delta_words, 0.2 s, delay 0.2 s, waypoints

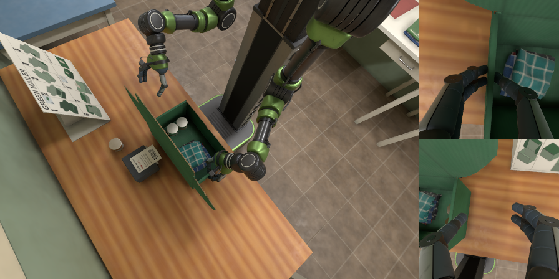R -161 736 481, -33 87 -37, -75 0 66, 79, tips 0 -49 146, 12 48 147, -12 47 147. L 106 823 130, -30 93 -22, -60 -1 80, 5, tips 0 13 146, 12 -9 147, -12 -9 147. Base. Camera 934, 11 94 32, 99 -12 0

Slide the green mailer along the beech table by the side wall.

R right 0 tipaway 0 open 1t500500500i500499500m500501500 L right 29 near 35 tipnear 1 close 5t500491496i500508497m500507497 B500500500
